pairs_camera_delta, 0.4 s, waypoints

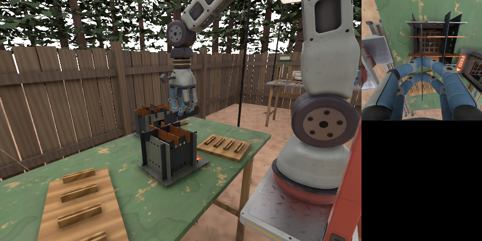R 8 -34 655, 2 94 33, -69 -22 68, 0, tips 19 -5 146, 18 6 146, -18 6 146, -18 -6 145. Camera 414, -2 -95 -32

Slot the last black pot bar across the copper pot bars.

position x=-36 y=+27 z=-9 rotation rx=-0.1 ry=+1.3 rz=+0.9 thumb thumb_x=+0 thumb_y=+26 thumb_z=-16 index index_x=+0 index_y=-37 index_z=-27 middle middle_x=+0 middle_y=-34 middle_z=-24 ring ring_x=+0 ring_y=+34 ring_z=-24
